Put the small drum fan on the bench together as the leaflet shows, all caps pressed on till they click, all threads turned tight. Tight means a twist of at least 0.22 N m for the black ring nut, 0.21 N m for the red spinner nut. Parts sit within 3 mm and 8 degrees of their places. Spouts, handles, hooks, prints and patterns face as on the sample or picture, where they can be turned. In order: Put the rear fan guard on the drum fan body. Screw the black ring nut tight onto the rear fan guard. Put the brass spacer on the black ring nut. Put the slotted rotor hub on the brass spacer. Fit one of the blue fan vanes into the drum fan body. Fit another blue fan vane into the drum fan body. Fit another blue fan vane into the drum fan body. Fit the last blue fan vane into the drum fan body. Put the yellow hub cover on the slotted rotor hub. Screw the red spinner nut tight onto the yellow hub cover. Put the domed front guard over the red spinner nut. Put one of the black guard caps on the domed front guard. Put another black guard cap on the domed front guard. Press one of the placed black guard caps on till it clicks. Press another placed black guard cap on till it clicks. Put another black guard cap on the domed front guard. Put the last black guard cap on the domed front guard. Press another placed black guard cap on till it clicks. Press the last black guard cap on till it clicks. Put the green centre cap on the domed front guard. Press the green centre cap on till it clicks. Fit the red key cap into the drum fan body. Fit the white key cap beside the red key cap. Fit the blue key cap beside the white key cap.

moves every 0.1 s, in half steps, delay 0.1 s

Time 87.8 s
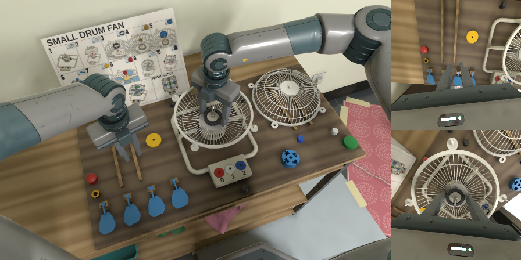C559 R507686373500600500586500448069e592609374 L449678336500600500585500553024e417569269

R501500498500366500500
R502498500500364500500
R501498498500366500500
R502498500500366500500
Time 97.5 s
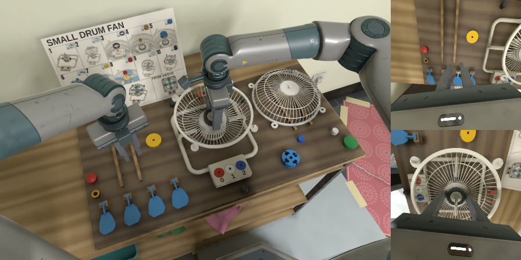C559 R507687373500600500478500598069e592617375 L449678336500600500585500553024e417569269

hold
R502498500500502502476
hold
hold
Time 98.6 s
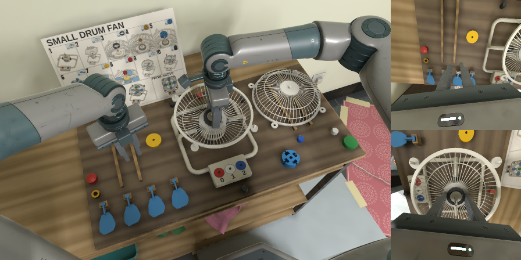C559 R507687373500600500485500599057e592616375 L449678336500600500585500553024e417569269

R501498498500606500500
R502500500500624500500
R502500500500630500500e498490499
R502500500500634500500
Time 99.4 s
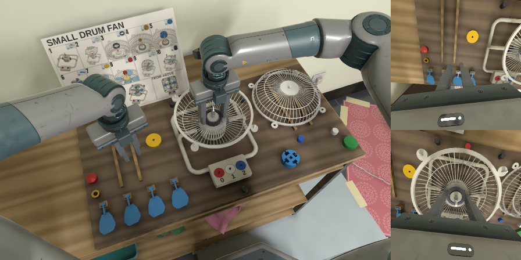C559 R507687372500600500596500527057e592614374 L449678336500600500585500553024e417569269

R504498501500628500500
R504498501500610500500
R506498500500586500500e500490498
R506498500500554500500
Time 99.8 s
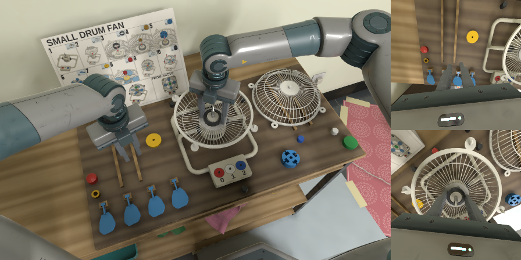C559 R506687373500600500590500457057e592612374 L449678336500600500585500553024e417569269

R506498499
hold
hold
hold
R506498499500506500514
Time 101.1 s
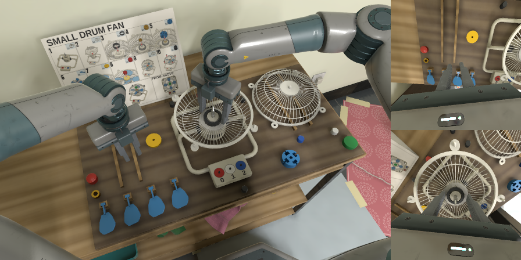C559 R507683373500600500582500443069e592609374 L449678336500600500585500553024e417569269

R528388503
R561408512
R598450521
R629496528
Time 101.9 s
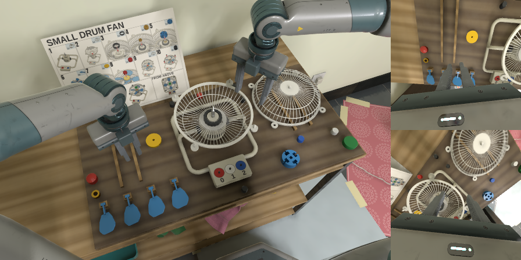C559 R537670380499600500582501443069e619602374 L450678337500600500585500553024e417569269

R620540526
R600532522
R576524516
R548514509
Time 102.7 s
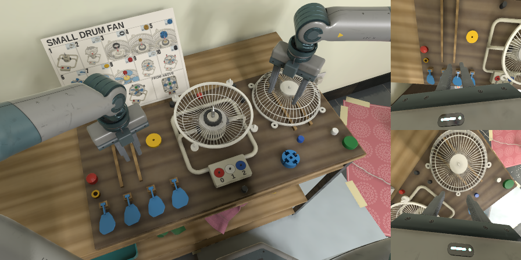C559 R561678386500600500582500443069e645608371 L450678336500600500585500553024e417569269

hold
R500498498
hold
R498498499
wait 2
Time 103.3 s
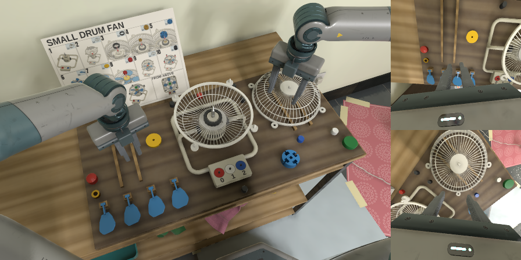C559 R560678386500600500582500443069e644608371 L450678336500600500585500553024e417569269

hold
L500498500
R501498504 L499498504 B498500500
R499498511 L497498511 B494500500
R496498516 L496498516 B491500500
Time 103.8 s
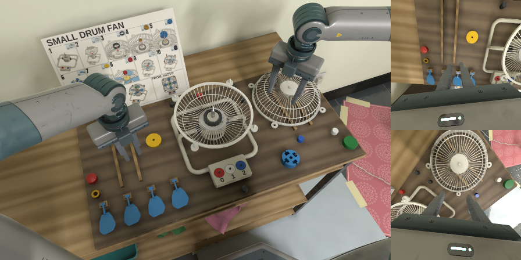C559 R560678387500600500582500443069e644608371 L449678337500600500585500553024e418569269

R494496516 L494498518 B489500500
R494498516 L494498516 B490500500
R496500516 L495498514 B493500500
R496500509 L498498509
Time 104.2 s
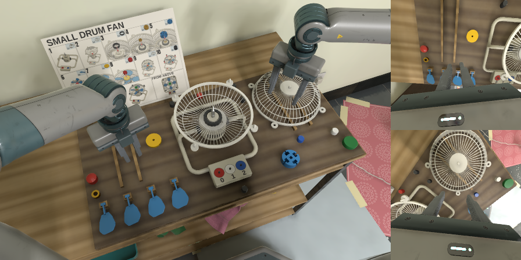C559 R561678385500600500582500443069e644608368 L450678336500600500585500553024e419570267

hold
hold
hold
hold
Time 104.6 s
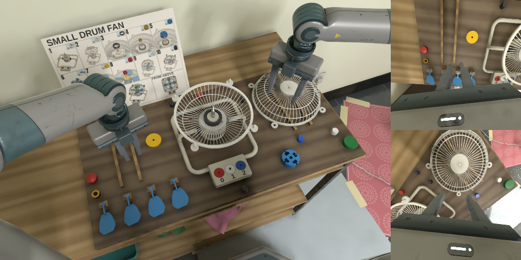C559 R560678387500600500582500443069e643609367 L449679337500600500585500553024e420570267

R501498498 L501498498
R499498504 L499498504 B497500500
R497500511 L497500513 B494500500
R494498516 L494498516 B491500500
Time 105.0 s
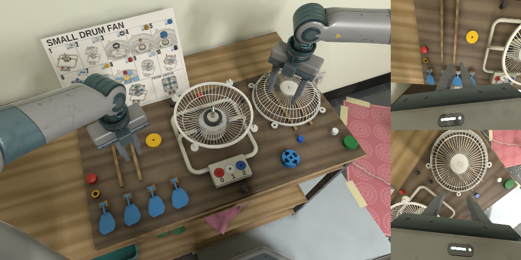C559 R560678387500600500582500443069e643609367 L450679337500600500585500553024e420570267

R494496518 L494496518 B489500500
R494498518 L494498516 B490500500
R497498513 L497498513 B493500500
R498500509
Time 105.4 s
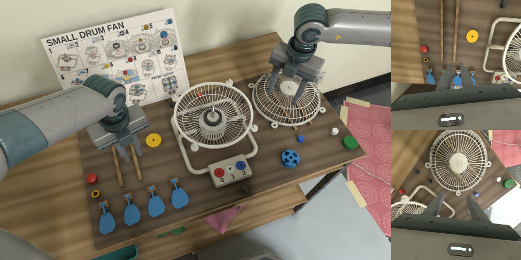C559 R560678386500600500582500443069e643609364 L450678336500600500585500553024e422571266

hold
hold
hold
hold
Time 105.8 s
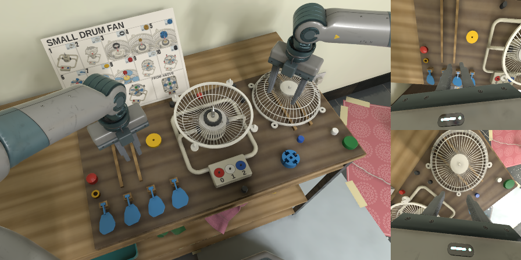C559 R560679387500600500582500443069e642609363 L450679337500600500585500553024e422571266

hold
R501498496 L501498496 B501499500
R498500490 L498500492 B503498500
R496500484 L496500484 B505496500
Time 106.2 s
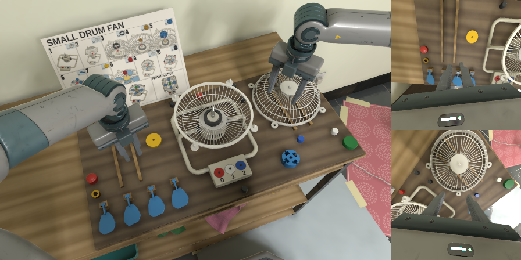C559 R560678386500600500582500443069e643609363 L450678336500600500585500553024e422571266

R495500479 L495498479 B508494500
R493498473 L493498473 B510492500
R492498469 L492496469 B511492500
R490498468 L492498467 B511492500
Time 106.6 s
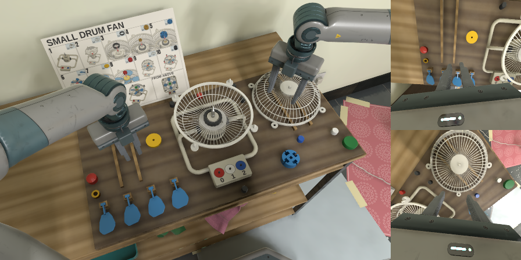C559 R560678387500600500582500443069e643609367 L450679337500600500585500553024e422571266

R489498466 L491498465 B511492500
R490498468 L490498468 B511492500
R493498471 L493498471 B509493500
R495498479 L494498477 B507494500
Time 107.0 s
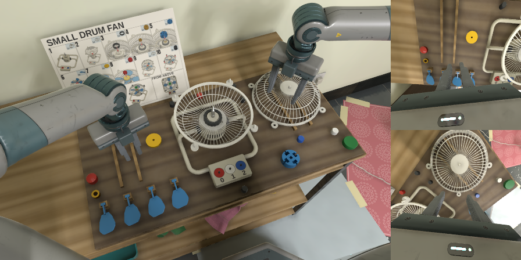C559 R560678387500600500582500443069e644609373 L450679337500600500585500553024e421571267

R496498483 L496498483 B504496500
hold
L499498494
hold
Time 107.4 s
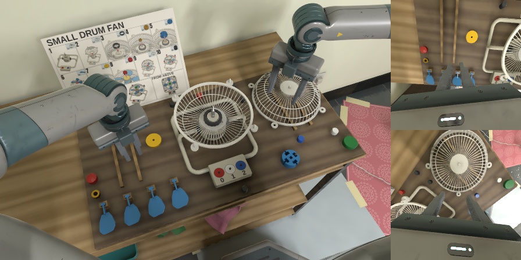C559 R560678386500600500582500443069e645608375 L450678337500600500585500553024e421571266

hold
hold
hold
hold
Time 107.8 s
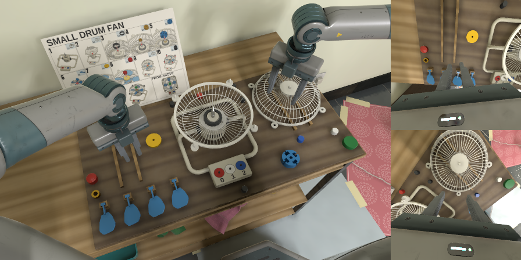C559 R560679386500600500582500443069e645608375 L450679336500600500585500553024e421571266

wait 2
L499498494
L493496489
L487496481500502500500e481518482
L481494474500502498500e472528470
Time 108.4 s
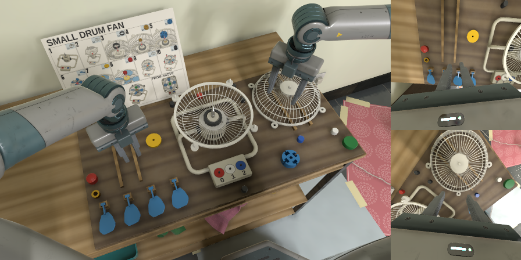C559 R560679386500600500582500443069e645608375 L449678335500600500585500553024e421571266

L475494465500504498500e465538459
L469492458500504498500e461542450
L463492452498504499500e458548440
L459492444498504499500e456554433
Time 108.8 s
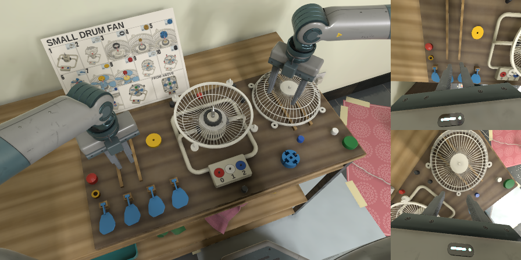C559 R560678386500600500582500443069e645608375 L444677329501600500586499551024e415576258

L456494439e457562426
L453496436500504500500e459568420
L452498434e463572417
L450500432500504500500e468574415
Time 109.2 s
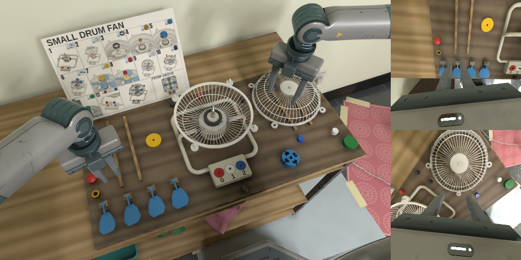C559 R560678386500600500582500443069e645608375 L436677319502600499587498549024e408587243

L451502430e473578416
L453504429500502502500e480578419
L458506430e486572421
L463506433e493568430
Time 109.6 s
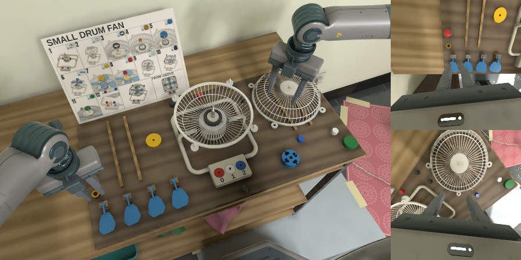C559 R560678386500600500582500443069e645608375 L428678307502600500588498547024e403601227

L468506440499498502500e496564441
L472506445
L478508452499496502500
L482506461
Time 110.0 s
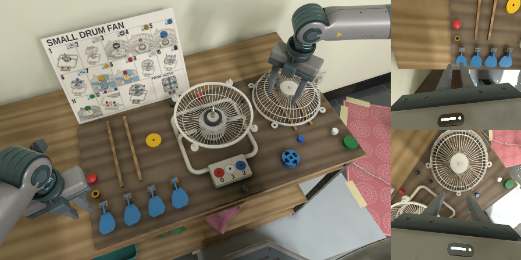C559 R560678386500600500582500443069e645608375 L422679296501600500588499548024e402613214

L489504472
L493502481
L498500490500500502500
hold
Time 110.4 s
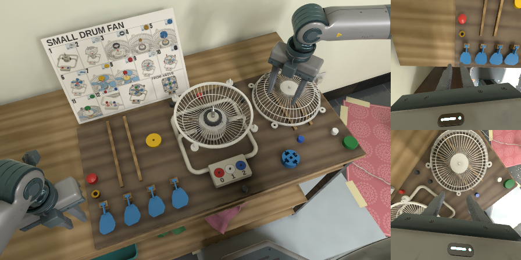C559 R560678386500600500582500443069e645608375 L420680291501600500587499549024e403619208

hold
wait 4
L501498498500498500500
L499498496
L497498497
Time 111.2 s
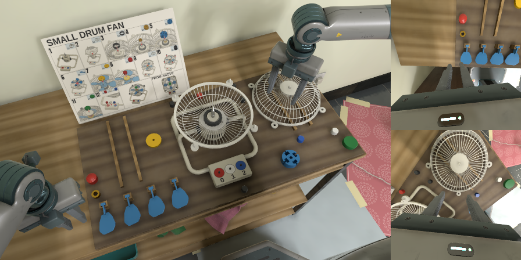C559 R560678386500600500582500443069e645608375 L419680291500600500587500549024e403620208

L497498497500498500500
L497500495
L497502495500496500500
L495502495500496500500
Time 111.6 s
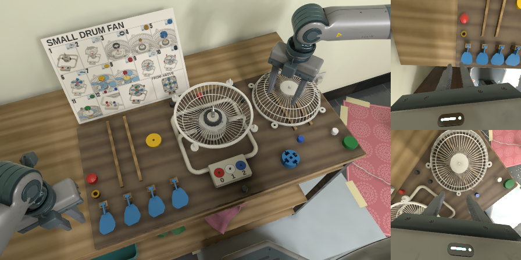C559 R560678386500600500582500443069e645608375 L418680291500600500586500550024e403621207

L495502495501496498500
L494502493501496498500
L494502493501496498500
L495504495500494500500
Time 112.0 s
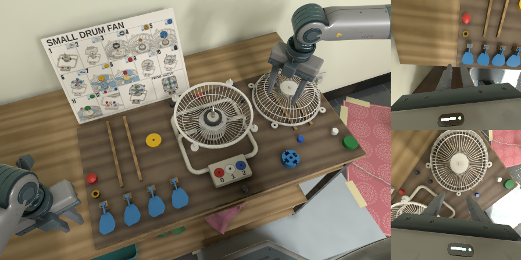C559 R560678386500600500582500443069e645608375 L417681290501600501585498552024e403622206

L495504495500494498500
L497506495
L497506495501496498500
L497508497501496498500
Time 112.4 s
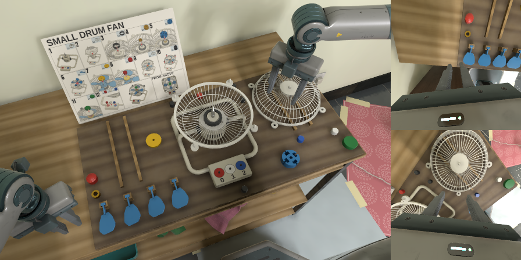C559 R560678386500600500582500443069e645608375 L416682289503600501583497555024e403624205

L498510499501494498500
L498510500501496498500e501506498
L498510500501496496500e501506498
L499510502501496496500e500504500
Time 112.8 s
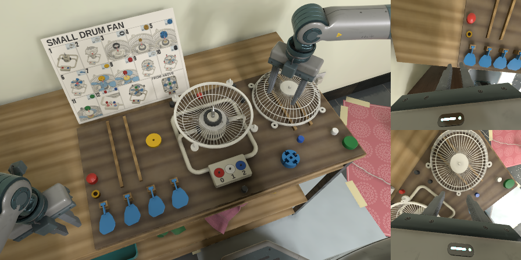C559 R560678386500600500582500443069e645608375 L415684289504600502582496557024e404625204

L501510504501496496500e500498502
L501512506e499496504
L504512507503498495500e500492506
L504512509e498490509
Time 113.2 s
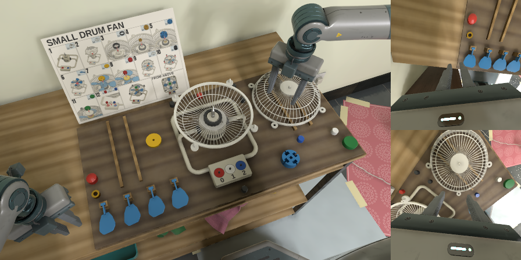C559 R560678386500600500582500443069e645609375 L415687290507600502580493559024e404626203

L505512513503498495500e497486511
L507512513e496482516
L508510516501500496500
L508510516
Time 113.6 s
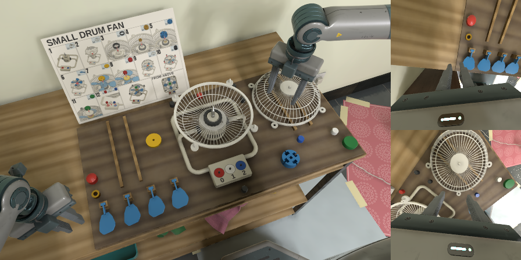C559 R560678386500600500582500443069e645608375 L415689292510599504580490560024e403625205

L509510520501500496500
L509508520501502498500
L512506522501502498500e500446531
L512506524
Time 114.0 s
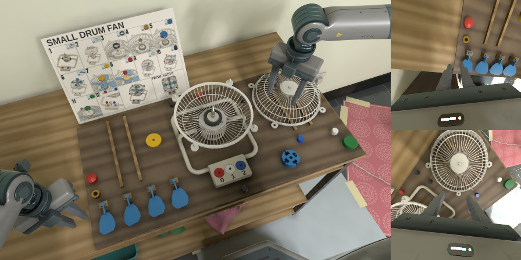C559 R560679386500600500582500443069e645608375 L416692296512599504580488559024e402620209

L510504524502502500500
L509502527502504500500
L510502524
L509500527500504500500
